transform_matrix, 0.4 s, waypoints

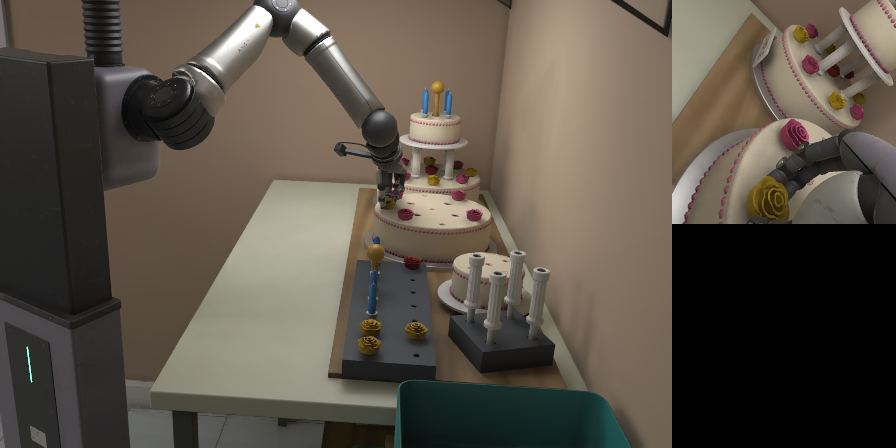R 464 -371 113, 0 0 -100, 99 12 0, 24, tips 14 21 104, 20 58 105, 5 57 104, -9 36 47. Base. Camera -800 -1043 547, 80 51 -32, 54 -84 3
matrix: -0.124 0.992 0.004 0.464 0.992 0.124 -0.001 -0.371 -0.001 0.004 -1.000 0.113; gripper: 0.024; thumb: 0.014 0.021 0.104; index: 0.020 0.058 0.105; middle: 0.005 0.057 0.104; ring: -0.009 0.036 0.047
base: 0.000 0.000 0.000

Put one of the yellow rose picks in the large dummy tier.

matrix: -0.123 0.992 0.000 0.464 0.992 0.123 -0.001 -0.371 -0.001 0.000 -1.000 0.112; gripper: 0.027; thumb: 0.014 0.019 0.104; index: 0.019 0.061 0.105; middle: 0.005 0.060 0.104
